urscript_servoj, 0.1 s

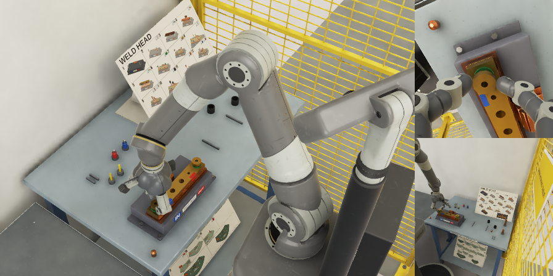R joints 18 22 18 130 -23 33 36, 469 -8 115, 3 0 -100, 84 -54 2, 29, tips 0 -26 176, 30 98 175, 0 26 178, -30 98 175. Torso joints 831. Camera -69 748 1446, 29 -59 -75, -89 -45 0
servoj([0.3091, 0.3812, 0.3198, 2.2640, -0.4002, 0.5813, 0.6257])
rq_move(207)
set_thumb([0.000, -0.026, 0.176])
set_index([0.030, 0.098, 0.175])
set_middle([0.000, 0.026, 0.178])
set_ring([-0.030, 0.098, 0.175])
set_torso([0.831])

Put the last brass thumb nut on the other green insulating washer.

rq_move(165)
set_thumb([0.000, -0.043, 0.176])
set_index([0.030, 0.113, 0.166])
set_middle([0.000, 0.042, 0.178])
set_ring([-0.030, 0.114, 0.166])
